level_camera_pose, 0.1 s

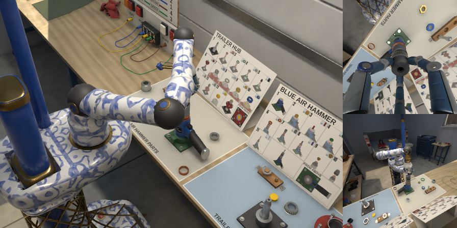R 52 959 1166, 2 100 3, 62 -4 78, 39, tips 0 -26 147, 24 14 147, -25 14 146. Base. Camera 1231, 0 68 73, 100 0 0
R513740541502600503562496578039t500500500i500500500m500500500 B500500500

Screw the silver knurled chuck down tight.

R513740541502600503548496588021t500503500i498499500m504497500
